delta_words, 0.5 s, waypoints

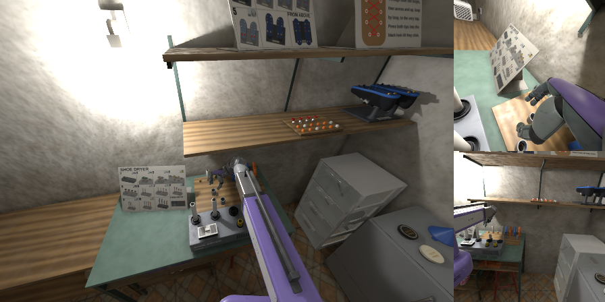R -71 705 599, -20 95 -23, -73 1 68, 45, tips 15 18 122, 24 78 123, 7 77 123, -9 31 79, -18 32 70. Base. Camera 922, 0 60 80, 100 0 0

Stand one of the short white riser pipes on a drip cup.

R left 42 down 55 away 185 cw 22 tipleft 2 close 1t500500500i500499500m500500500r500500498l500501500 B500500500
